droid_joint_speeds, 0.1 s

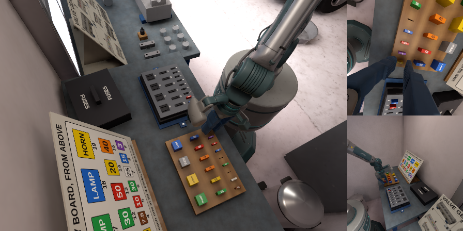R joints -39 4 131 -14 33 132, 378 237 913, 26 3 -97, 96 13 26, 21. Torso joints 64. Camera 602 475 1524, -19 -45 -88, -96 26 7

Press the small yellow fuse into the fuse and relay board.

[0.00, 0.02, 0.01, -0.01, -0.03, 0.01, 0.76, 0.000]
